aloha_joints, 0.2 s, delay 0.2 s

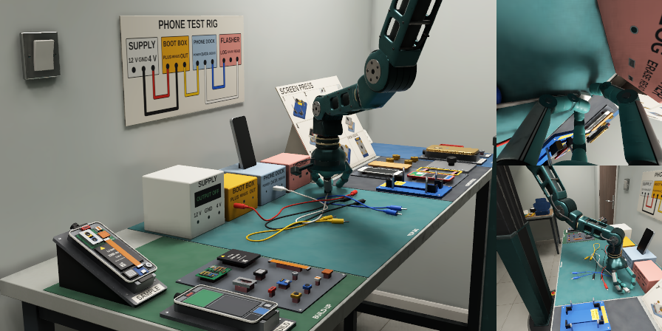R joints 28 20 54 1 -75 37, 457 -260 7, 25 -56 -79, 33 -72 61, 25, tips 0 9 132, 24 14 153, -23 13 152. Torso joints 819. Base. Camera -382 1265 454, 57 -79 -22, -81 -59 -1
[0.489, 0.344, 0.935, 0.023, -1.312, 0.652, 0.17, 0.000, 0.009, 0.132, 0.024, 0.014, 0.153, -0.023, 0.013, 0.152, 0.819, 0.000, 0.000, 0.000]

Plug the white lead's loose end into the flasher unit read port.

[0.488, 0.350, 0.919, 0.022, -1.304, 0.654, 0.15, 0.000, 0.003, 0.142, 0.023, 0.014, 0.152, -0.023, 0.013, 0.152, 0.819, 0.000, 0.000, 0.000]
